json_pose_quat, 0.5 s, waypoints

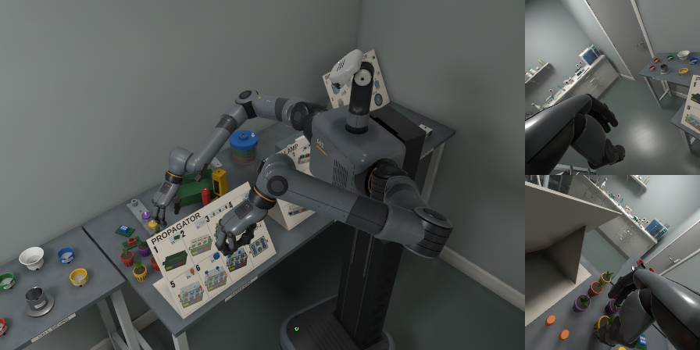R 588 -322 159, 0 -1 -100, 92 40 0, 49, tips 17 14 123, 27 79 125, 6 79 125, -13 40 66. L 550 209 511, 0 0 -100, -100 -1 0, 33, tips 17 -22 124, 26 -72 125, 6 -71 124, -13 -40 67. Base. Camera 846 929 1366, -35 -69 -64, -89 46 -1
{"right": {"position": [0.588, -0.322, 0.159], "rotation": [0.003, 0.547, 0.837, -0.001], "gripper": 0.049, "thumb": [0.017, 0.014, 0.123], "index": [0.027, 0.079, 0.125], "middle": [0.006, 0.079, 0.125], "ring": [-0.013, 0.040, 0.066]}, "left": {"position": [0.550, 0.209, 0.511], "rotation": [0.001, 0.709, -0.705, 0.001], "gripper": 0.033, "thumb": [0.017, -0.022, 0.124], "index": [0.026, -0.072, 0.125], "middle": [0.006, -0.071, 0.124], "ring": [-0.013, -0.040, 0.067]}, "base": [0.000, 0.000, 0.000]}

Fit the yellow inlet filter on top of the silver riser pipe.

{"right": {"position": [0.627, -0.423, 0.135], "gripper": 0.048, "thumb": [0.017, 0.015, 0.123], "index": [0.026, 0.078, 0.125], "middle": [0.006, 0.078, 0.125]}, "left": {"position": [0.550, 0.210, 0.511], "index": [0.025, -0.071, 0.125], "ring": [-0.013, -0.040, 0.066]}, "base": [0.000, 0.000, -0.001]}
